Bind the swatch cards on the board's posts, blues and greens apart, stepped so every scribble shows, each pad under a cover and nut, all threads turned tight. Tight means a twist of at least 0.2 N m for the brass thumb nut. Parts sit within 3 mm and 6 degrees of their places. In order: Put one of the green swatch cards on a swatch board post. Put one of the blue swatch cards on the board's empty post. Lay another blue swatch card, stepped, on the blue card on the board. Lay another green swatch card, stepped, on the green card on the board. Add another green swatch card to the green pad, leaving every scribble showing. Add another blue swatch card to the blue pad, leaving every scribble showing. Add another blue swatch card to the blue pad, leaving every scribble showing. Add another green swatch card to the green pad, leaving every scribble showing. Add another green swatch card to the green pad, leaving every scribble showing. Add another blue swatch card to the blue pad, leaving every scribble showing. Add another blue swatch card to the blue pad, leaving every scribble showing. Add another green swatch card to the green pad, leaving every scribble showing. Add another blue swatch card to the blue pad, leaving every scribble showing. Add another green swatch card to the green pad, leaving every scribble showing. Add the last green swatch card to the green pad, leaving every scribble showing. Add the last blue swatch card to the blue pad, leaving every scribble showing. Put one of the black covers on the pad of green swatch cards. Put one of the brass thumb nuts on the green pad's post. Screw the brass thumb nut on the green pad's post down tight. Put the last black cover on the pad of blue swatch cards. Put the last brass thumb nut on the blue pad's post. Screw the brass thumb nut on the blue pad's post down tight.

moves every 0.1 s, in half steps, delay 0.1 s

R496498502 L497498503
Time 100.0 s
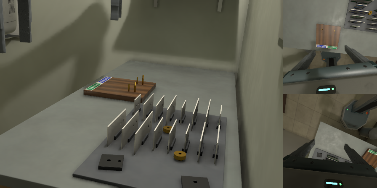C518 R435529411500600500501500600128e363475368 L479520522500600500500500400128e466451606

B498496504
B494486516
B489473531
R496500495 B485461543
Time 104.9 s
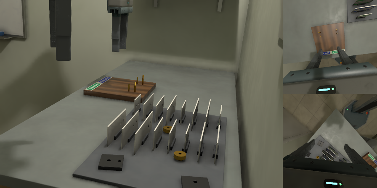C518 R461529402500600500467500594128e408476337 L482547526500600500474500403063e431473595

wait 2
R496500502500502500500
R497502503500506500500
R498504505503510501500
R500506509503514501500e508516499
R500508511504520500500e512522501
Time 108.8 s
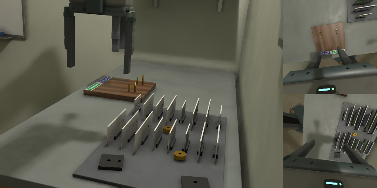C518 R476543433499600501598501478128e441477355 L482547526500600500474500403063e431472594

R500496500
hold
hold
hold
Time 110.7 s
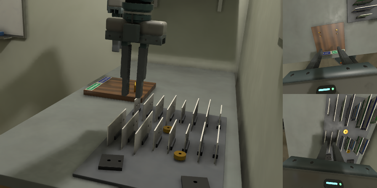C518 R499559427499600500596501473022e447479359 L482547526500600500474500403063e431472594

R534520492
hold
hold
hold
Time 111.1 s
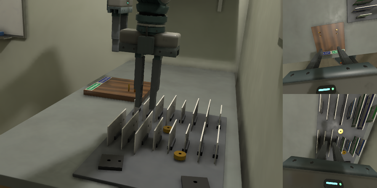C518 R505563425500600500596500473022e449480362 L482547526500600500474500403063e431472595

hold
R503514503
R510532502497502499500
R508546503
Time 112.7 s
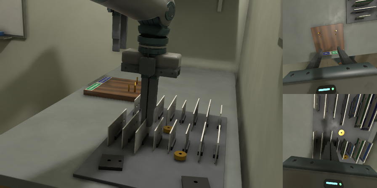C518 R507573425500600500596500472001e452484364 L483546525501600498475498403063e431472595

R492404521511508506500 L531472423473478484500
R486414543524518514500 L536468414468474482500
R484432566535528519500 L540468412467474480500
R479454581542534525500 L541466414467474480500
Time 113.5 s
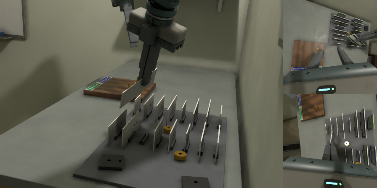C518 R503552445486591538581533451001e450481362 L497536495527591467501465406063e434476590

R484466586549538526500 L536470423470478483500
R485468585548538525500 L530486439478484486500
R486466583548538525500 L523500457485490491500
R487468578544534524500 L513504479
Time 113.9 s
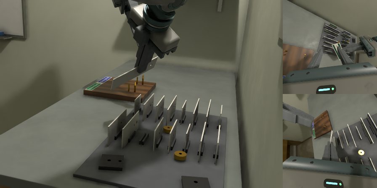C518 R501547460485574566562559448001e448485360 L504532482539581457508451413063e436479586

R490470570540532522500 L504502494497498497500
R492476556531526517500
R492480541523518512500
R495486522514510507500
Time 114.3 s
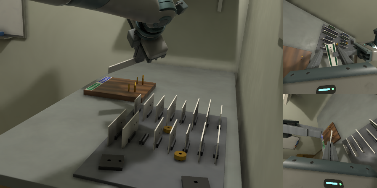C518 R500542472490555583544577454001e446490358 L505533481541580456509448415063e436480585

hold
hold
hold
hold
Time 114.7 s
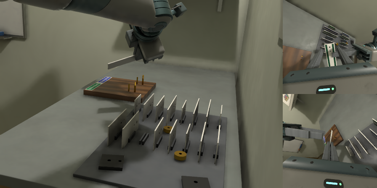C518 R500541473491551585541580456001e445491357 L505533481541580456509448415063e436480585

L503508497
L509518490
L511524486
L514524487502500499500
R496498502 L510522489
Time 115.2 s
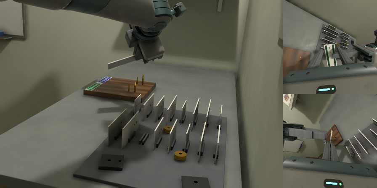C518 R499541473491551585541580456001e445491357 L507536479541580456509448415063e437482583

L507518490
L502510495500500500500
L499502498500500500482
L498498501
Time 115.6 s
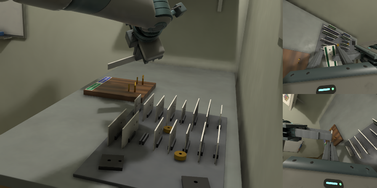C518 R499541473491551585541580456001e445491357 L509540477541580457509449414063e438484580

hold
hold
R496498502500500500521
L498498501500500500494
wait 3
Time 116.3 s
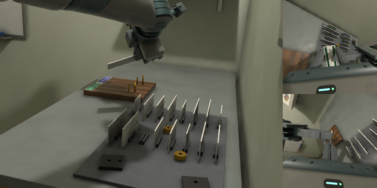C518 R499541473491551585541580456001e445491357 L509540477541580457509449414050e438484580

L496496502
R497496499 L495498502
R499486483 L490508513506506504500
R504478465499498498500 L486520528512512508500
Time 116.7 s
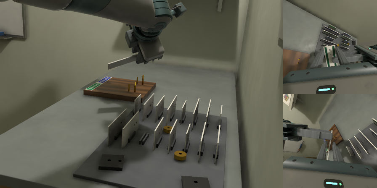C518 R499541473491551585541580456022e445491357 L509540477541580457509449414050e438484580

R523480453490492493500e504482505 L480534548524520514500e499504498
R541492453479482487500 L471546563532526518500e502498490
R562510466465472481500 L469558577540530522500e504492481
R573528478457466477500 L466562585542534525500
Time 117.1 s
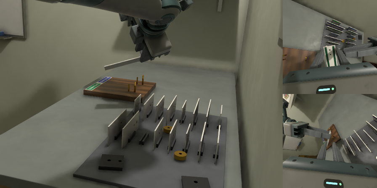C518 R503539466489556582545576454022e445488357 L506545484531588463503461408050e438484580

R581538486454464475500 L466564590544536526500
R585540489453464473500 L465560588544534526500
R585540489450464472500 L466558581541532523500
R586538486450462472500 L470556570535528519500
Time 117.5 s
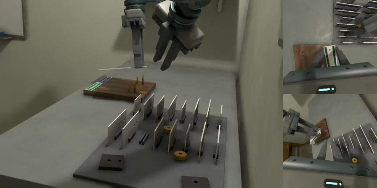C518 R517545462483576562565556449022e458483372 L501557499511598483486485402050e439484576

R588536485450462472500 L481552550525518513500
R588536487452462471500 L488546527514510507500
R590536486452462471500 L494530511
R590536486453464473500
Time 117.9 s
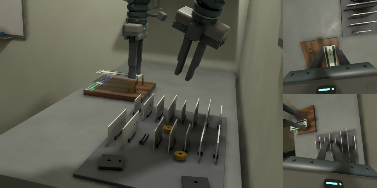C518 R533552459486593534584529454022e470478391 L497567509500600499474499403050e440486572

R582542488456466474500
R569550489462470478500
R545552493473480484500
R523548497
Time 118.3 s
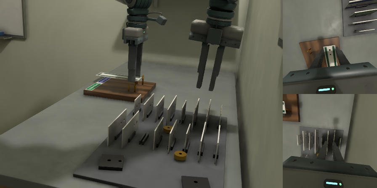C518 R548559457496600507595506468022e477478409 L497569509500600500474500404050e440487571

R506534499
hold
hold
hold
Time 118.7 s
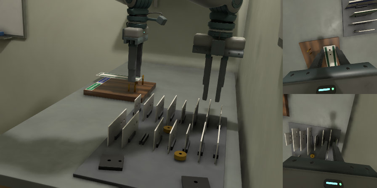C518 R552566456500600500596501472022e479481414 L497569509500600500474500404050e440487571

hold
R495510502 L501504502
R493522503 L503508501
R493532503499500498500 L500512500502500499500
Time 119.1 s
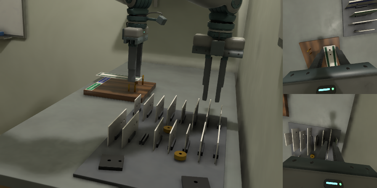C518 R552567456500600500596500472022e479482414 L497569509500600500474500403050e440488571

R495532502 L498512501
R496528502 L498518501
R496524502 L496522502
R496516502 L496528502
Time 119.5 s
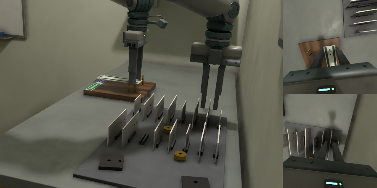C518 R551573457500600500596500472022e479485414 L498572509500600501474501403050e440489570

L498528501
L497530499
L496526500
L496518502
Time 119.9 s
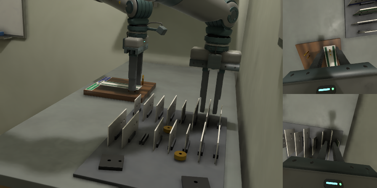C518 R551575457500600500596500472022e479486414 L498577509500600501474501404050e441492570

R496496502500500500478 L496506502499500498513
hold
R496496502
hold
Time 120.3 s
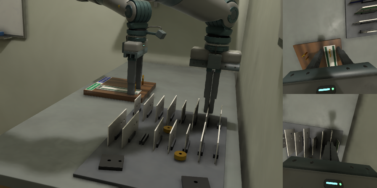C518 R551575457500600500596500472001e479486414 L498579509501600501474501404063e440494570

R496492500 L498494501
R496474500e503486512 L498476501
R494448501e501474506 L498454501
R486420504503504503500e497466497 L497428497497496499500
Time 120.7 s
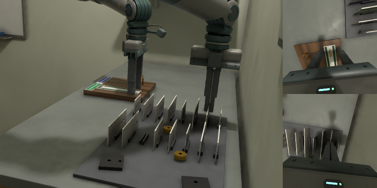C518 R551573457500600500596500472001e479485414 L498577509501600501474501404063e440493570

R471404509511508506500e494462481 L497410488492492497500
R448414516524518514500 L502400466480484489500
R425432523535528519500 L509398446468474482500
R409454527542534525500 L511400432459468477500
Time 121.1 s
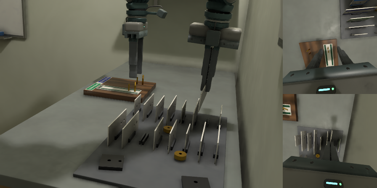C518 R546558459496599509594507466001e477477409 L499562505505600493480495402063e440486573

R404464530547536527500 L511400427454466475500
R403470532548538529500 L513400426454464475500
R403470532548538529500 L512400429454464475500
R405468533548538529500 L512408433457468477500
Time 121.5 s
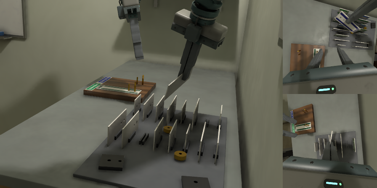C518 R530552464486592538581532452001e470479391 L501545492524593471498470405063e437481582

R406466531548538529500 L510422443462474480500
R406468531550538528500e437534408 L511450456472482486500
R408466530549538526500e435534413 L511480466483488490500e501506497
R416468527544536526500
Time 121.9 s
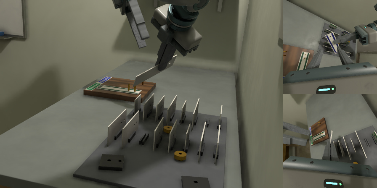C518 R514547469485574566562559448001e460484373 L504533482539582457508451413063e436479586

R425470523541532523500
R440476518532524518500
R456482515524518514500
R474488510515510509500
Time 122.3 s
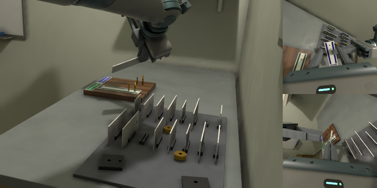C518 R501542473490555583544577454001e448489360 L505533480541580456509449415063e436479585

L498498501
hold
hold
L496498502
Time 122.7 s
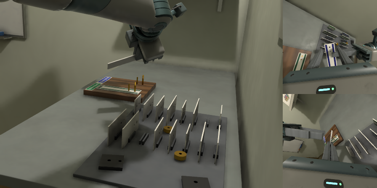C518 R499541473491551586541580456001e445491357 L505533480541580456509449415063e436479585

L496500502
R496498502 L503508497
L509516491
L514522487
L514522487
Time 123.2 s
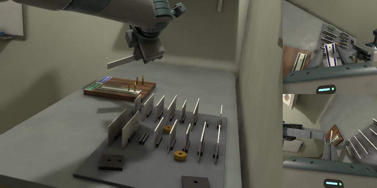C518 R499541473491551586541580456001e445491357 L506535480541580456509449415063e437480584

L510520489500500500500
L507516490
L502510495
L499504498500500500482
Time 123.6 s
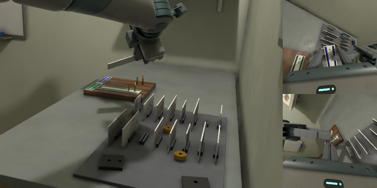C518 R499542473491551586541580456001e445491357 L508539477541580456509449414063e438483581

hold
hold
hold
R496498502499500498521 L498498501500500500494
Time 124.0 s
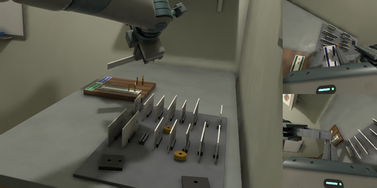C518 R499541473491551586541580456001e445491357 L509539477540580456509449414050e438483580

hold
L496498502
R496498502500500500500
R497496499 L496500506
R499486483 L495508524506506504500
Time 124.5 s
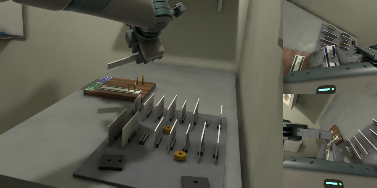C518 R499542473491551585541580456022e445491357 L509540477540580456509449414050e438483580

R502478466497498499500 L492520552514512507500
R511480456489492494500 L490536585524520514500
R519492459477482488500 L486548616532526518500
R530512474466472482500 L484556636538530522500
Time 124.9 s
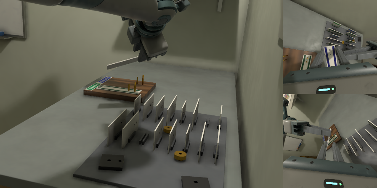C518 R501539467490554583544578454022e443490356 L508544487533586462504458409050e437483583

R536528488459466477500 L484560647541532523500
R540538496454464475500 L485562653544534524500
R540540496453464473500e570466578 L484562651544534524500
R541538495453464473500e564460581 L485558643543532523500
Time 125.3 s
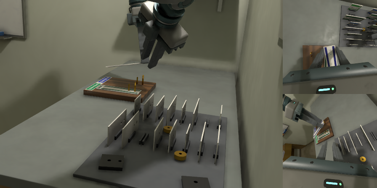C518 R508544465484575565563558449022e452486364 L506555513514597480489481402050e436484587

R541536493453464473500 L486554627538530520500
R543536494453462473500 L491552587526520515500
R544534496453462473500 L493546549514512507500
R546534495453464473500 L496532519507504501500
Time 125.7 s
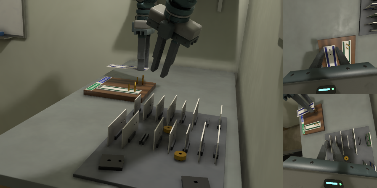C518 R516551463485592537582532453022e463479378 L504566533500600498475498403050e436486586

R546534495453464473500
R541540495458466475500
R535548495464472479500
R523550497476482485500
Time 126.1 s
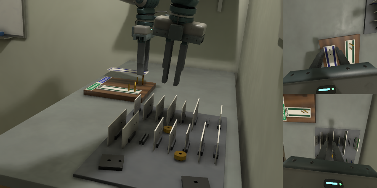C518 R524558462495599509594507467022e470476392 L504569534500600500474500404050e437488585

R513548499
R503530501494496496500
R497514499
hold
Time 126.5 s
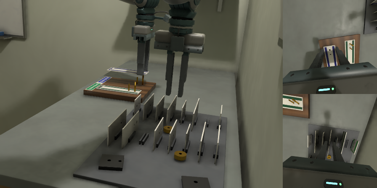C518 R527566462500600500596500472022e473477398 L504569534500600500474500403050e437488585

hold
hold
R496510502 L499504503
R496522502 L501510502501500502500
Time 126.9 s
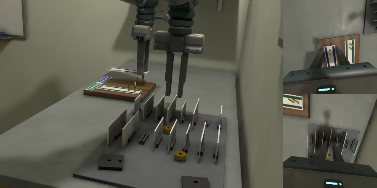C518 R526567462500600500596500473022e473478398 L504569534500600500474500403050e437488585

R496532502502500499500 L500514500
R497532503e508516512 L498514501
R496528502 L496516502
R496522502 L496522502
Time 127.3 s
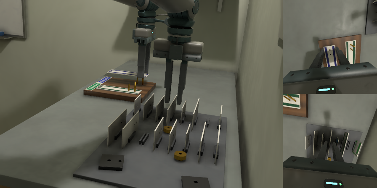C518 R526572462500600500596500473022e474480398 L505571534499600500474500403050e437490584

R495514502 L496528502
R496506502 L498530501
L498530501
L496526502
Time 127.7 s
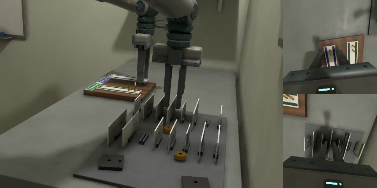C518 R526575462500600501596500473022e474481398 L505577534499600500474500403050e437492584

L496516502
R496498502500500500478 L496506502500500500513
hold
hold
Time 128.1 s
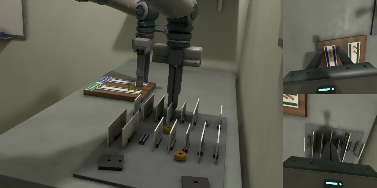C518 R526575462500600501596500473001e474481398 L505580534499600501474500404063e437495583

hold
R498494501 L496494500
R498474501 L496474500
R496450502 L497448499499500498500
R491420504505504502500 L497420488496498495500
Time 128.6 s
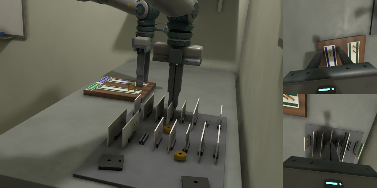C518 R526573462500600501596500473001e474481398 L505577534499600501474500404063e437494583

R483404505511510506500 L494404468489492494500
R469410509524520514500 L493400431477482488500
R456432515534528522500 L494402393468474482500
R450454520542534525500e472514442 L492406370459468477500
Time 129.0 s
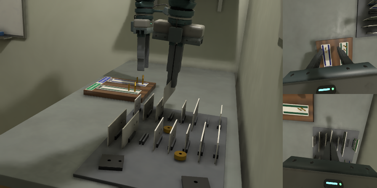C518 R523558463496599510594507466001e471476394 L504561526505600492480493402063e436486586

R449466523544536526500e468524438 L495404362456466476500e493474514
R449470523547536527500e464528433 L494404365455466476500
R447470524547536527500e461536432 L495402366456466476500
R449468523547538527500 L492410374459468477500
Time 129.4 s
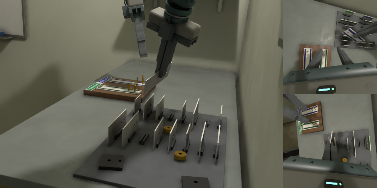C518 R514552467486591539581533452001e465479382 L504545502523593470498470405063e435481589

R451466522547538527500 L493420387462472480500
R454466520547538527500 L499450415472480486500
R454468520546536525500 L505478443481488491500
R458468519544534524500 L505496472
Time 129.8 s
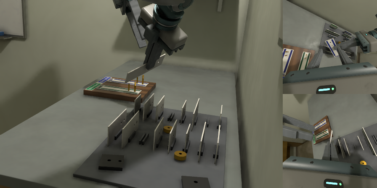C518 R506547471485573566561560448001e457485369 L504533483539582458508451413063e435477586

R462470517540532522500 L501500488
R470474511531526517500
R477480508523518512500
R487488506512508508500
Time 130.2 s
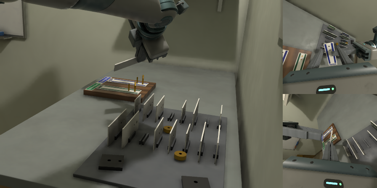C518 R500542473491555583544577454001e447491359 L505533481541580456509449415063e436478585

hold
R497496503
hold
hold
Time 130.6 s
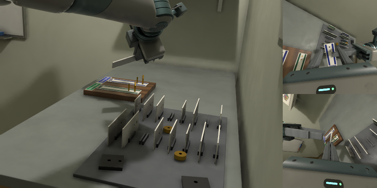C518 R500542474491551585541580456001e445492357 L505533481541580456509449415063e436479585

hold
hold
L503506497500498500500
L509516491
L512524488
